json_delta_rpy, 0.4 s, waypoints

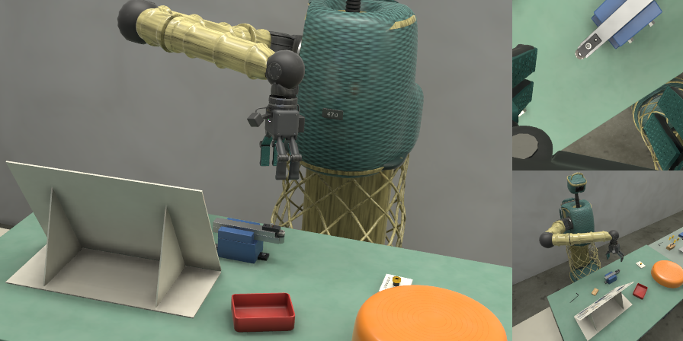R 731 4 202, 15 4 -99, -81 -56 -15, 112. Camera 2304 463 902, -87 -28 -39, -33 94 4

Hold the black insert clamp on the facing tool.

{"arm": {"position": {"x": 35.2, "y": 11.8, "z": -61.0}, "rotation": {"roll": -2.9, "pitch": 8.8, "yaw": -7.1}, "grip": 0.57}}
